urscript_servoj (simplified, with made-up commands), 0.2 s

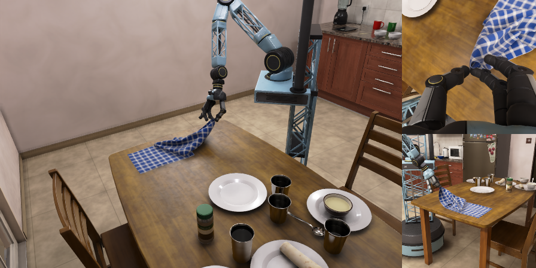R joints 28 46 48 146 -35 -5 61, 398 263 142, -4 57 -82, 95 -23 -20, 0, tips 0 -10 174, 30 41 178, 0 13 175, -30 125 157. Torso joints 541. Camera 0 1835 968, 26 -83 -50, -96 -27 -5
servoj([0.4805, 0.7981, 0.8383, 2.5423, -0.6144, -0.0854, 1.0672])
rq_move(255)
set_thumb([0.000, -0.010, 0.174])
set_index([0.030, 0.041, 0.178])
set_middle([0.000, 0.013, 0.175])
set_ring([-0.030, 0.125, 0.157])
set_torso([0.541])

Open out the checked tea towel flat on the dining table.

servoj([0.6317, 0.9259, 0.8338, 2.5390, -0.7327, -0.0494, 0.9887])
set_thumb([0.000, -0.004, 0.172])
set_middle([0.000, 0.001, 0.170])
set_ring([-0.030, 0.125, 0.156])
